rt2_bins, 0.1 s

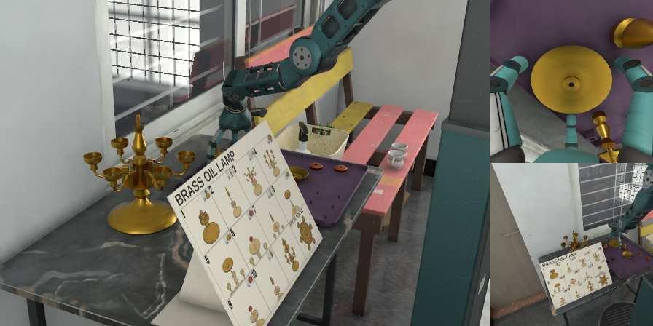R 553 -118 26, 0 0 -100, -56 83 0, 137, tips 0 -77 152, 67 38 153, -67 38 153. Base. Camera -355 1245 718, 49 -77 -40, -84 -55 3

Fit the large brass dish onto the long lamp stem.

0 128 128 128 128 128 128 48 128 132 128 125 126 128 131 126 128 128 128 128
